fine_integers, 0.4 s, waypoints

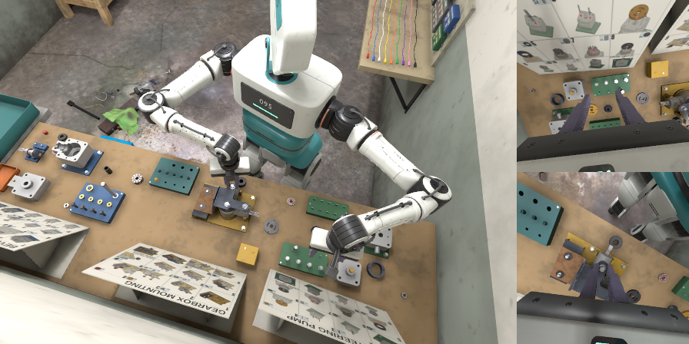R 344 -1 114, 0 0 -100, -65 76 0, 20. L 400 400 212, 0 0 -100, 35 -94 0, 60. Base. Camera 674 333 1090, -39 -26 -88, -59 81 2
34363,-83,11355,-10815,29463,20,1987,40013,40025,21217,30911,5563,31,5998,0,0,0

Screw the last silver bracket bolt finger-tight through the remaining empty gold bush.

34348,-125,11422,-15053,27543,27,1987,39957,40030,21256,30931,5406,-2,5998,-2,5,-1
